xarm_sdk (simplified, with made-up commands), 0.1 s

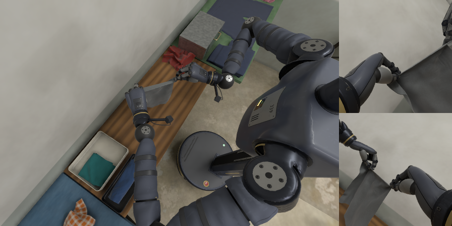R 459 -52 282, 77 30 -56, 52 21 83, 0, tips 14 48 124, 25 51 126, 4 44 124, -10 43 56, -22 42 51. L 570 102 282, 54 -50 -67, -49 46 -74, 0, tips 14 -39 125, 22 -49 125, 8 -50 127, -11 -43 56, -22 -42 51. Base. Camera 305 348 876, 15 -35 -92, -85 -52 7
right.set_servo_cartesian([458.8, -51.9, 281.9, 123.9, 0.3, 111.7])
right.set_gripper_position(0)
right.move_thumb(14.4, 48.3, 124.2)
right.move_index(24.6, 51.5, 126.1)
right.move_middle(3.9, 44.2, 123.9)
right.move_ring(-10.1, 43.2, 55.8)
right.move_little(-21.9, 41.8, 51.0)
left.set_servo_cartesian([569.7, 101.7, 281.7, -132.1, 0.0, -132.8])
left.set_gripper_position(0)
left.move_thumb(13.7, -39.4, 125.3)
left.move_index(22.4, -48.7, 125.2)
left.move_middle(8.4, -50.4, 126.6)
left.move_ring(-10.5, -43.2, 55.7)
left.move_little(-21.9, -41.7, 51.1)
base.move(0.0, 0.0, 0.0)

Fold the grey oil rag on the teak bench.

right.set_servo_cartesian([434.5, -39.1, 279.3, 121.4, 0.3, 109.0])
right.move_thumb(17.6, 69.9, 115.0)
right.move_index(20.0, 37.5, 120.4)
right.move_middle(5.2, 36.9, 119.7)
right.move_ring(-10.2, 42.9, 55.7)
right.move_little(-21.5, 41.8, 51.0)
left.set_servo_cartesian([567.0, 100.3, 279.9, -132.6, 0.2, -139.5])
left.move_thumb(17.9, -65.2, 114.9)
left.move_index(19.7, -36.5, 120.5)
left.move_middle(4.5, -37.5, 119.3)
left.move_ring(-10.8, -43.6, 55.4)
left.move_little(-21.5, -41.7, 51.1)
